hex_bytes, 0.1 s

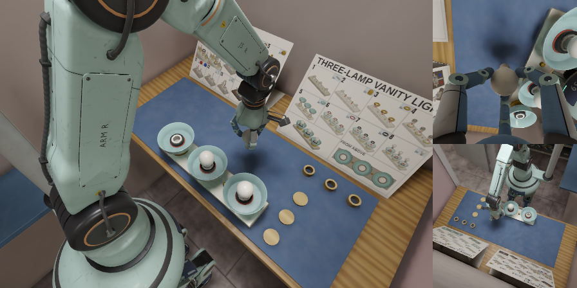R 79 574 420, 1 100 -1, -85 0 -53, 43, tips 0 -30 146, 25 14 146, -25 14 146. Base. Camera 743, -4 82 57, 100 4 0

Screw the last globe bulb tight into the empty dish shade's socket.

7238C57CC7F97F274BCE8800800800800800800800800800800800800
